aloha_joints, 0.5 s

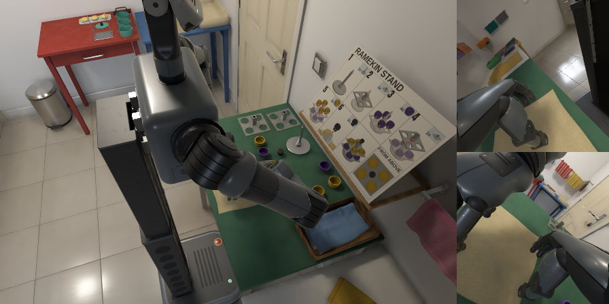R joints 49 27 -102 71 -73 15 117, 359 66 65, 2 1 -100, -1 100 1, 69, tips 16 4 124, 27 90 125, 6 90 125, -16 90 121. L joints 29 54 -108 109 -1 -14 24, 203 65 61, -1 0 -100, 1 100 0, 69, tips 17 -4 124, 27 -89 125, 6 -90 124, -16 -90 121. Torso joints 921. Base. Camera 5 -607 1148, 18 62 -77, 95 -30 -1
[0.511, 0.946, -1.879, 1.900, -0.023, -0.241, 0.427, 0.72, 0.017, -0.004, 0.124, 0.027, -0.089, 0.125, 0.006, -0.090, 0.124, -0.016, -0.090, 0.121, 0.854, 0.474, -1.772, 1.243, -1.270, 0.259, 2.046, 0.72, 0.016, 0.004, 0.124, 0.027, 0.090, 0.125, 0.006, 0.090, 0.125, -0.016, 0.090, 0.121, 0.921, 0.000, 0.000, 0.000]

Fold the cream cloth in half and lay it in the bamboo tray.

[0.366, 1.004, -1.798, 1.790, -0.101, -0.104, 0.375, 0.72, 0.017, -0.004, 0.124, 0.027, -0.089, 0.125, 0.006, -0.089, 0.124, -0.016, -0.090, 0.121, 0.803, 0.277, -1.776, 1.035, -1.256, 0.258, 2.030, 0.73, 0.016, 0.004, 0.124, 0.027, 0.089, 0.124, 0.006, 0.090, 0.125, -0.016, 0.090, 0.121, 0.921, 0.000, 0.000, 0.000]
